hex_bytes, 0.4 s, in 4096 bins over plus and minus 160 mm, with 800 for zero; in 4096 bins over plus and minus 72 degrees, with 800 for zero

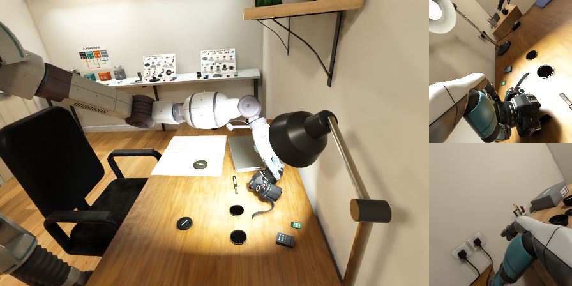R -94 432 -129, 83 35 43, 51 -17 -84, 119, tips 21 -14 152, 30 130 154, 6 130 155. L 173 506 695, 28 96 7, -21 -1 98, 39, tips 22 -17 153, 22 -96 155, 9 -56 78. Base. Camera 1348, -4 47 88, 100 9 0

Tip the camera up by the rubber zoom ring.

80080080080080080000080080080080080080080080080098E7FA74F8027447FECC9800800800800800800800800800800800800
